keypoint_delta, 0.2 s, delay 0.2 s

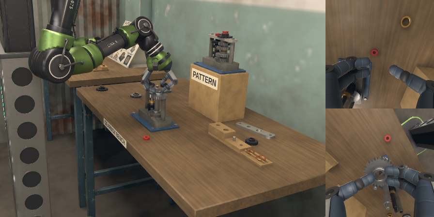R -3 373 1264, 1 100 0, -100 1 7, 17, tips 0 -17 128, 12 17 131, -12 18 131. L -13 427 1565, -1 100 -1, 87 2 49, 33, tips 0 26 129, 12 -25 130, -12 -24 130. Base. Camera 529, 1 32 95, 100 -3 0

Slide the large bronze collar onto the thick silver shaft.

R493463564484501510515500492t500508496i500492496m500492496 L506543572498500500507501503t500500500i500500500m500500500 B500500500
